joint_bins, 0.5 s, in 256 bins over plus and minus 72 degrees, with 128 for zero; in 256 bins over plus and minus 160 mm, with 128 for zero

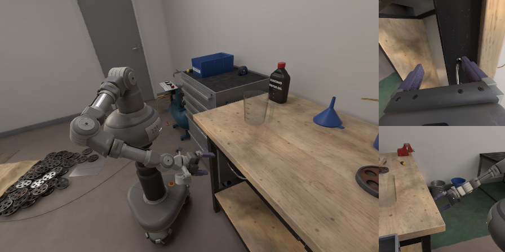R joints 82 101 51 103 11 14 -40, 499 -91 786, 64 64 -44, 31 31 90, 94. Torso joints 190. Camera 757 -714 1417, -40 76 -51, 91 40 -12

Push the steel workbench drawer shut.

done
